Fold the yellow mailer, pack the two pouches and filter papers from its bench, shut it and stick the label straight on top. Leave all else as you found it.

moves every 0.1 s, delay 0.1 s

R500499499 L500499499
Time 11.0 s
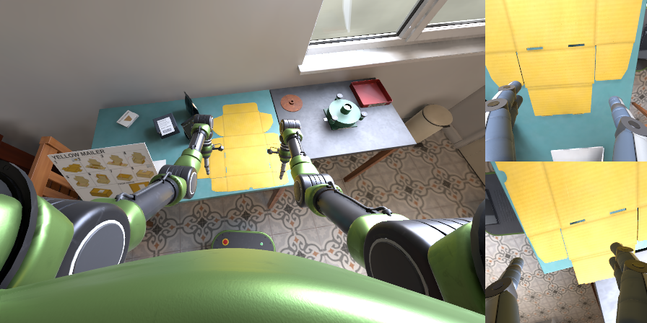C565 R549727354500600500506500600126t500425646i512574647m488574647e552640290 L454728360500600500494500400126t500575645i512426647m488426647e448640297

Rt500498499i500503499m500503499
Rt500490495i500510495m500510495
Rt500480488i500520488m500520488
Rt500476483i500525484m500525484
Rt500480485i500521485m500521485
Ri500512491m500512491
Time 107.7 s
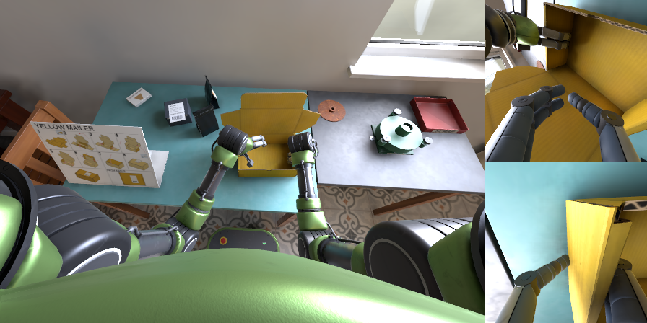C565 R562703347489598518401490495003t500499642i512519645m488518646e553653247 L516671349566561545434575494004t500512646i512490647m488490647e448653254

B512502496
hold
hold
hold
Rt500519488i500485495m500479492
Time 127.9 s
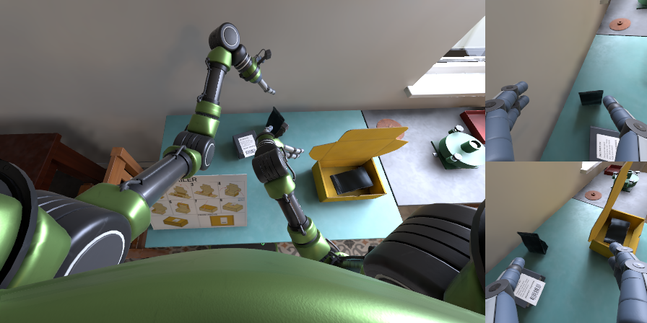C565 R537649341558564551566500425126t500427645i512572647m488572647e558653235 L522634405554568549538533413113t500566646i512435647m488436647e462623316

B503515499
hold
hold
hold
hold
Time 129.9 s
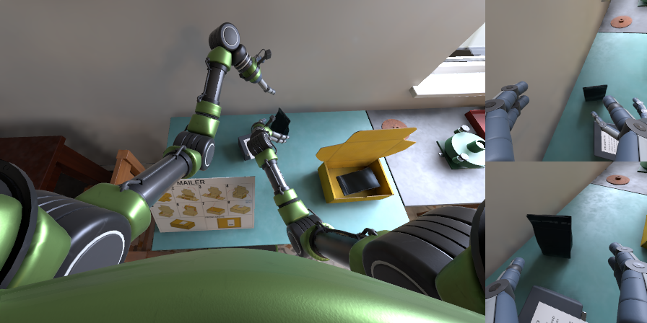C565 R536694386559563550565499424126t500427645i512572647m488572647e545651264 L521634405554568550538533413113t500566646i512435647m488436647e462623315

hold
R500506505500499501500
R499500500
hold
hold
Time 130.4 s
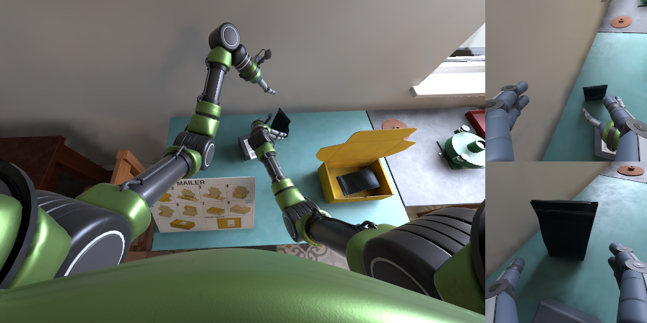C565 R536699391558564550565500424126t500427645i512572647m488572647e544649269 L521634405554568550538533413113t500566646i512435647m488436647e462623315

R510510509500499501500
R520521518500498501500
R528528523
R528529523500498500500
R525525520500498500500
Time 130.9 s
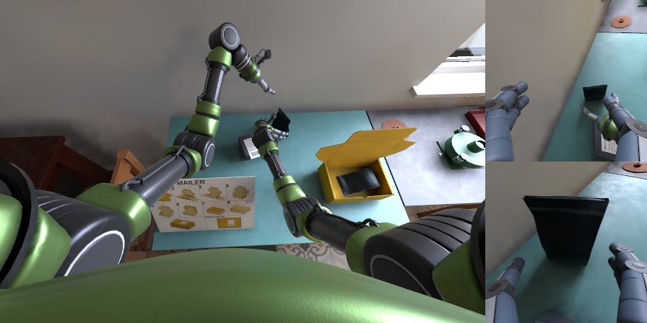C565 R543707398557565551567500425126t500427645i512572647m488572647e545647275 L521634405554568549538533413113t500566646i512435647m488436647e462623315

R520521516
R513514510
hold
hold
hold
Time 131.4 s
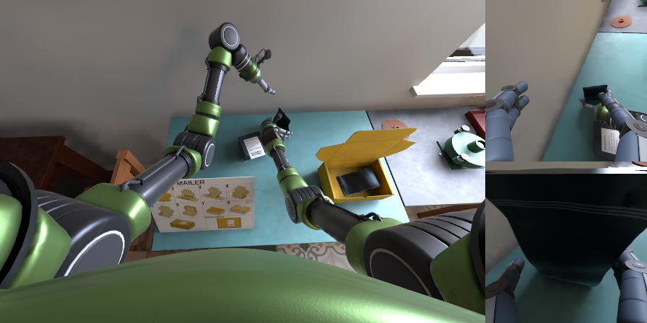C565 R549713402556564552568500426126t500427645i512572647m488572647e545645281 L521634405554568550538533413113t500566646i512435647m488436647e462623315

hold
hold
hold
R501499499
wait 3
Rt500505500i500497500m500496500
Rt500513500i500489500m500488500
hold
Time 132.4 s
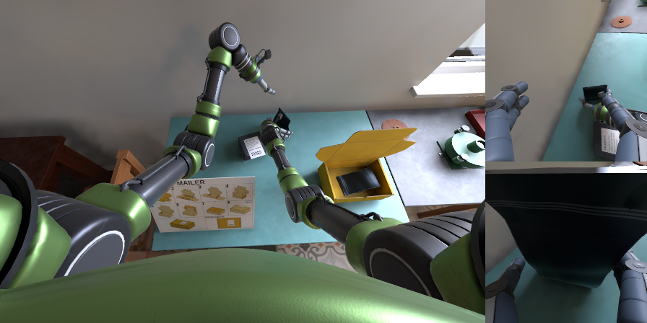C565 R549713402556564552568500426113t500435646i512565647m488565647e545645281 L521634405554568549538533413113t500566646i512435647m488436647e462623315

Rt500512500i500490499m500489499
Rt500512500i500490499m500489499
Rt500512500i500490500m500489500
Rt500511500i500488500m500488500
Rt500505500i500495500m500494500
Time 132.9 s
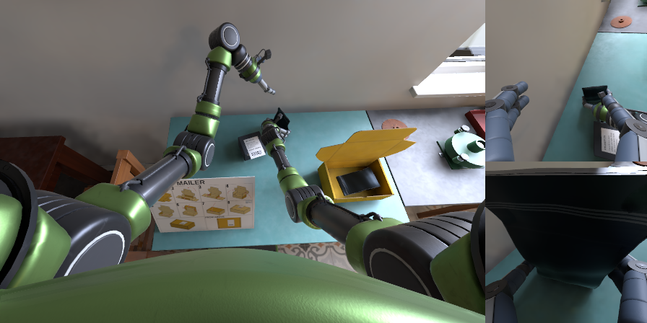C565 R549713402556565552568500426086t500449645i512553647m488552646e545645281 L521634405554568549538533413113t500566646i512435647m488436647e462623315

Rt500505500i500495500m500494500
Ri500495500m500495500
Rt500503500
Rt500503500i500498500m500497500
Rt500508500i500496500m500494500
Rt500511500i500493500m500491500
hold
Rt500508499i500493500m500492500
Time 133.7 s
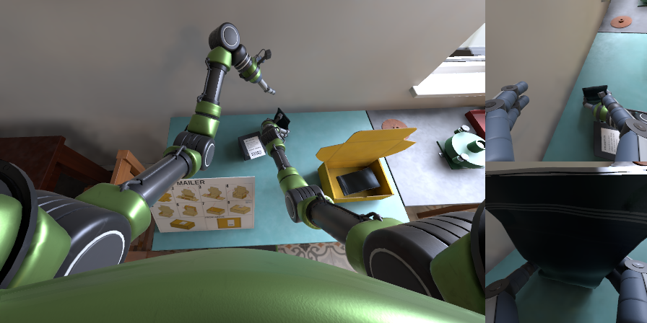C565 R549713402556565552568500426071t500457646i512545647m488545646e545645281 L521634405554568549538533413113t500566646i512435647m488436647e462623315

Rm500493500
Rt500504500
hold
Rt500502500m500496500
Rt500502500
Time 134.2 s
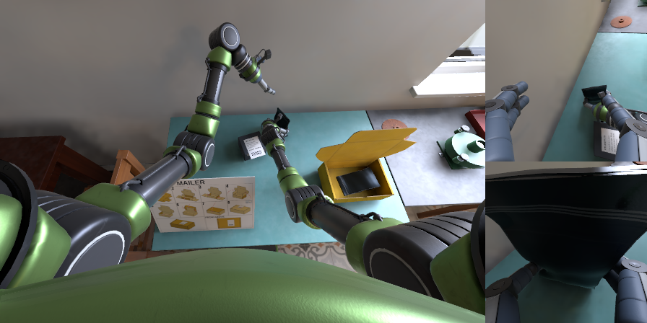C565 R549713402556565552568500426064t500460645i512541647m488541647e545645281 L521634405554568549538533413113t500566646i512435647m488436647e462623315

R501489499t500501500i500499500m500497500
R500473499
R500457499m500498500
R499448499
R499455498
R500470499t500501500
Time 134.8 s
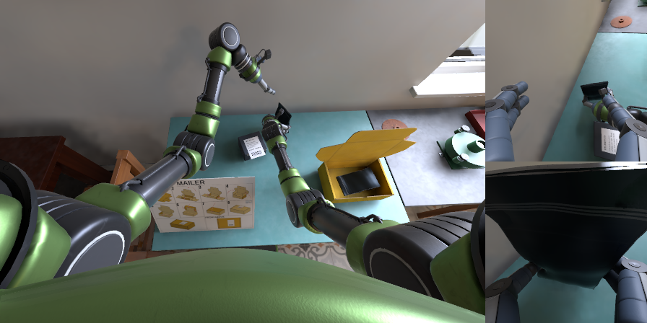C565 R549700402556565552568500426065t500459646i512541647m488542647e546647276 L521634405554568549538533413113t500566646i512435647m488436647e462623315

R500486499
hold
hold
hold
R497481485499503502500 L487509496512505504500t500501500i500499500m500498500
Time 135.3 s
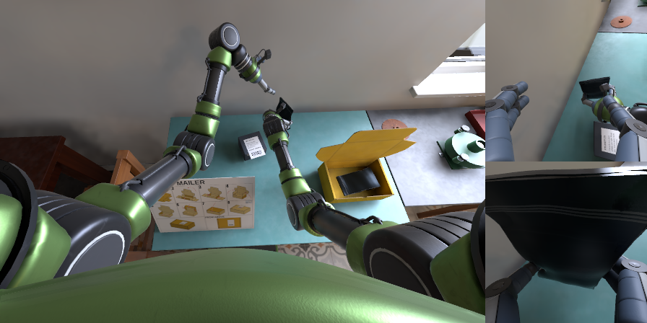C565 R549695402556565552568500426066t500458646i512541647m488542647e546647276 L521634405554568549538533413113t500566646i512435647m488436647e462623315

R494463471497505503500 L475518493523511508500
R491448459496507505500 L464527491532516512500m500499500
R491443455495508505500 L461528490534519515500
R492444454495508507500 L460529491533521518500
R494447455494509508500 L460529492531523521500
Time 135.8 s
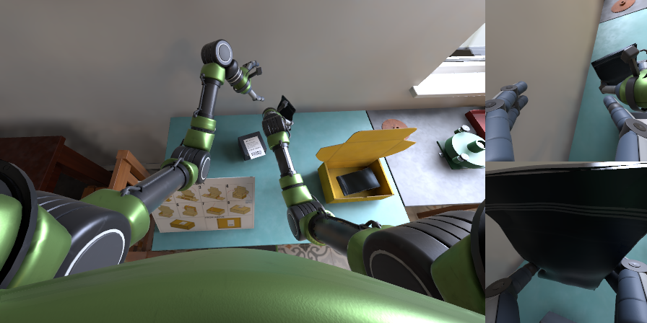C565 R547680390556570545562500422066t500458646i512541647m488542647e547650267 L510642403556556561517564425116t500567646i512434647m488434647e457635304

R496454455493510511500 L460529493528525524500
R498460455492512513500 L460529493526526526500
R501467455491513516500 L460529493522528528500
R504472455490515518500 L461529493519529529500
R507480456489516521500 L460530494515529531500
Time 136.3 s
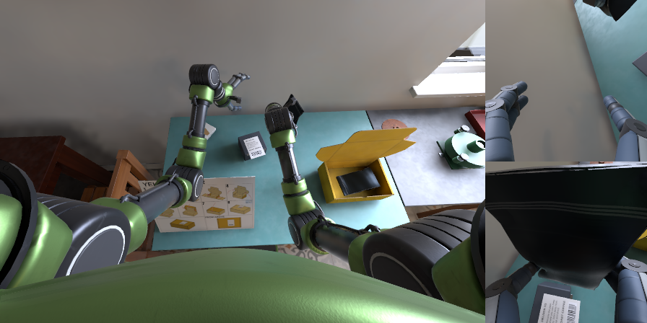C565 R545663372548582530550502413066t500458646i512541647m488542647e548651263 L494654401560552560469585457116t500567646i512434647m488434647e451641295

R510486456488517523500 L459531495512530532500
R514491455488517523500 L458534496509529533500
R518494454488516522500 L457536496507529532500
R523497452488514521500 L457538497505529532500
R528498451488513520500 L455541497504528532500
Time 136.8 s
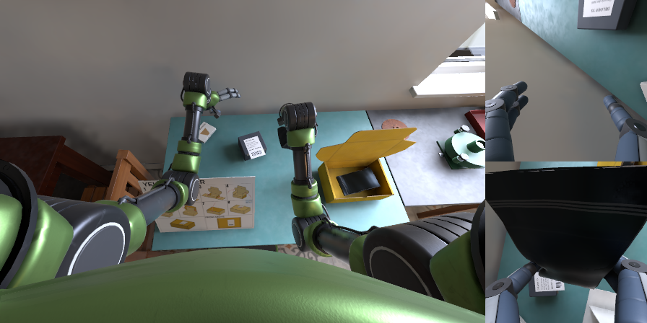C565 R551659352521598506527500404066t500458646i512541647m488542647e551652260 L475669399554572543421562496116t500567646i512434647m488434647e449642293

R533499449488512519500 L454543498502528531500
R538500448489511518500 L453546499500527531500
R542501446490509517500 L453548500497528531500
R545502445493508517500 L452549501495529532500
R546502444496507516500 L452550501492530533500
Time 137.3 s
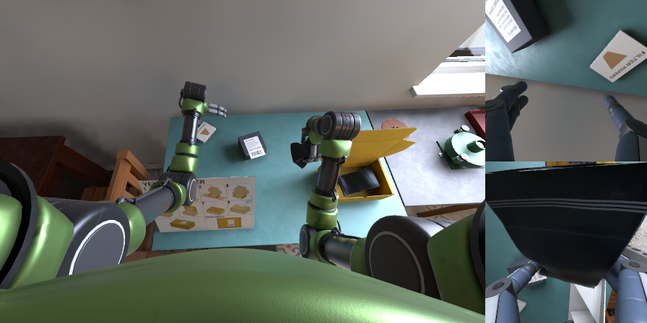C565 R565659330495599490514491401066t500458646i512541647m488542647e555653250 L456689399532591525408524532116t500567646i512434647m488434647e447642294

R547503443499506516500 L455547500491530532500
R547503443502505516500 L467534499493522523500
R548503443504505515500
R547504446507505514500
R547505452510505512500
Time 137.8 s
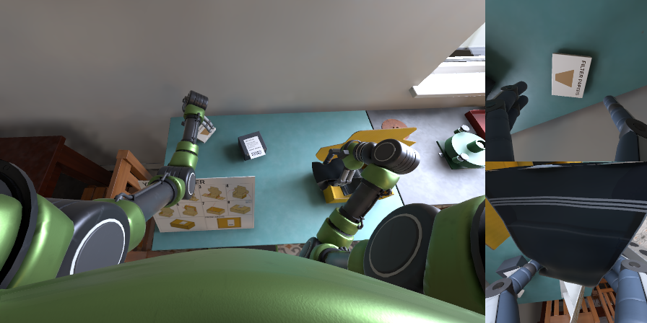C565 R584661308472596495508497400066t500458646i512541647m488542647e552654240 L443702399509599511417502556116t500567646i512434647m488434647e446640297

R546509463511504511500
R546513476512504510500
R546517491511503510500
R546521505510502510500
R545525519510502510500
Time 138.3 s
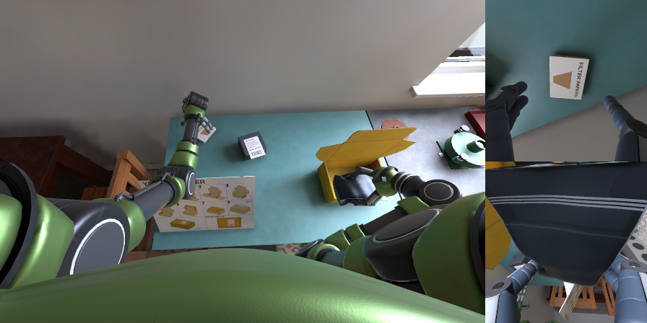C565 R600665299458590510502512401066t500458646i512541647m488542647e555654243 L443702399509599511417501555116t500567646i512434647m488434647e447640297

R544528531509502510500
R542530540509502510500
R539532544508502510500
R527535544507503508500
R512539541506503507500
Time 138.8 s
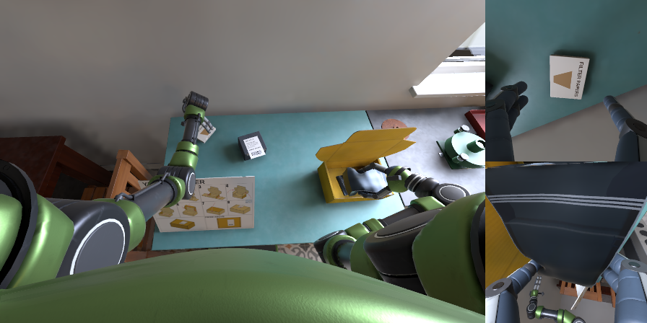C565 R618679315445580523497525403066t500458646i512541647m488542647e571652250 L443702399509599511417501555116t500567646i512434647m488434647e446640297

R497545532
R489552522503502502500
R489558511
R492560504
R496556501
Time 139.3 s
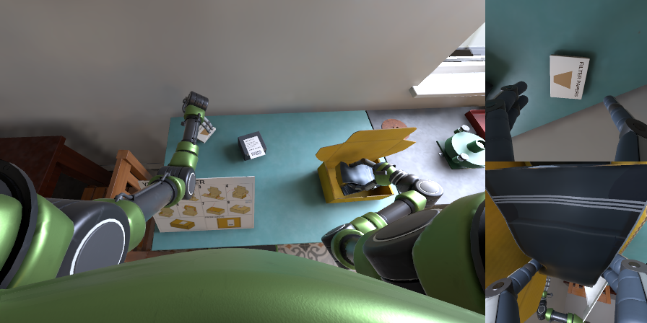C565 R617700324442576527493529404066t500458646i512541647m488542647e573651252 L443702399509599511417501555116t500567646i512434647m488434647e446640297

R498550499500500499500
R499540499
R499530499
R499518499
hold
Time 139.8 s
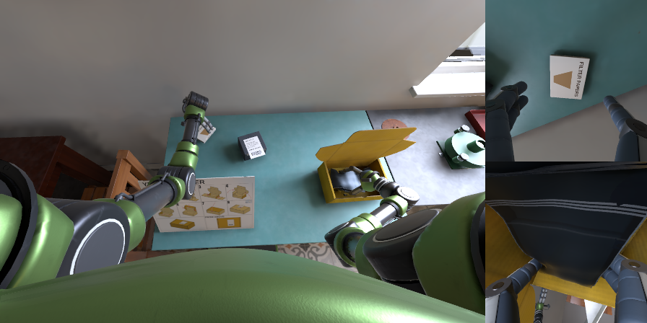C565 R616716324442577527493529404066t500458646i512541647m488542647e575650254 L443702399509599511417501555116t500567646i512434647m488434647e446640297

R500502499
hold
hold
hold
Rt500499500i500502500m500500501
R499499499t500490501i500510501m500509501
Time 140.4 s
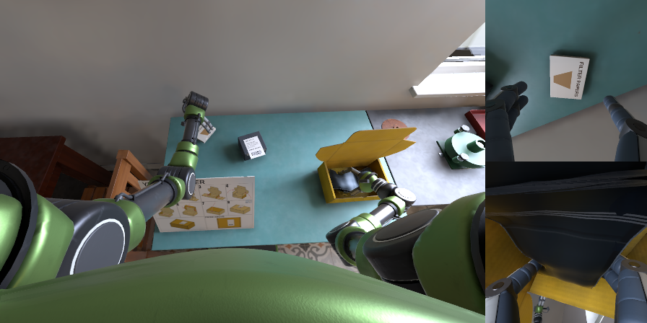C565 R616717324442577527494529404068t500458646i512542647m488543647e576650254 L443702399509599511417501555116t500567646i512434647m488434647e446640297

Rt500480500i500520500m500519500
Rt500478499i500521499m500521499
Rt500484499i500520499
Ri500519497
Ri500519497
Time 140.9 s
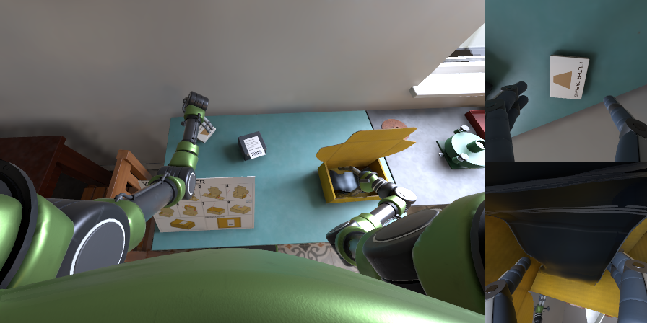C565 R617716325442577527493529404108t500435645i512556648m488564647e576650254 L443702399509599511417501555116t500567646i512434647m488434647e447640297

Ri500519496
Ri500519496
Ri500519495
Ri500519495
Ri500519494
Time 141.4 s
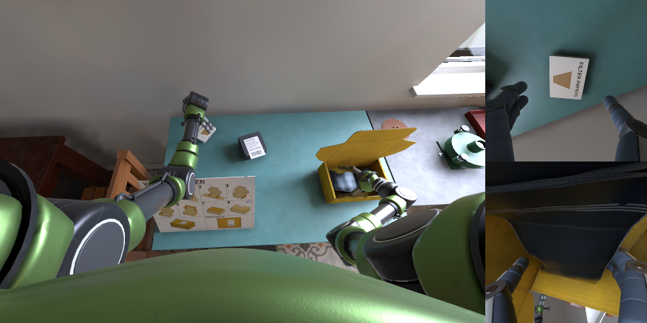C565 R617716325442577527493528404113t500434645i512563647m488565647e576650254 L443702399509599511417501555116t500567646i512434647m488434647e447640297

hold
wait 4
Ri500512496
hold
R498497497i500511496 L500505500
R499478498 L501520501
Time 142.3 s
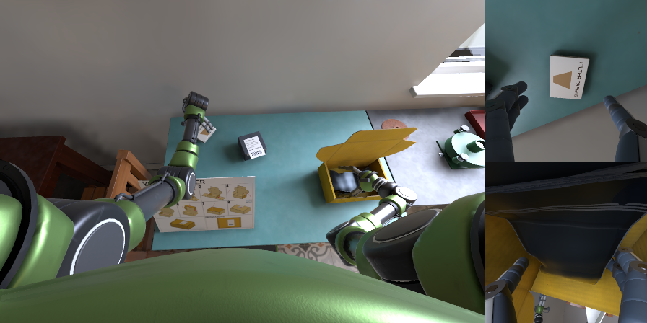C565 R617716325442577526493528404115t500434645i512568646m488565647e576650254 L443702399509599511417501555116t500567646i512434647m488434647e447640297

R499457498i500507497 L502536503500499501500
R500440499i500494502 L502544503
R498435499i500489504 L502544504
R498433499i500489504 L501539503
R498440499 L502532503
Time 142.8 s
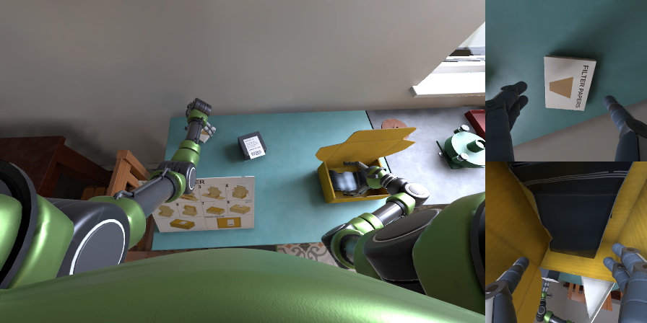C565 R617698324443577527493529404116t500434645i512570645m488565647e571651252 L443717401508599511416501555116t500567646i512434647m488434647e447636303

R499458499 L501520501
Ri500498500
hold
hold
Li500501500
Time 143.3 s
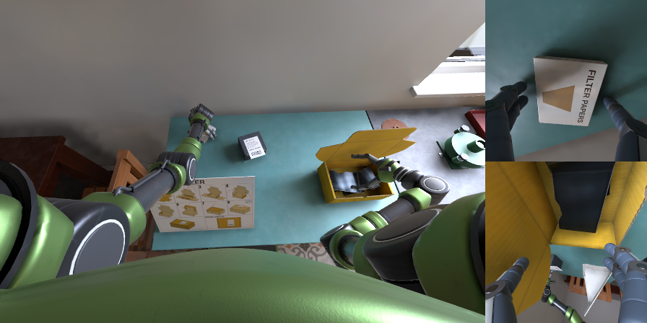C565 R617685324442577527494529404113t500434645i512565646m488565647e571651252 L444723402508599511416501555116t500567646i512434647m488434647e448634307

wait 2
Lt500494500i500506500m500506500
Lt500488500i500513500m500512500
hold
Lt500489500i500514501m500511500
Lt500489500i500514501m500512500
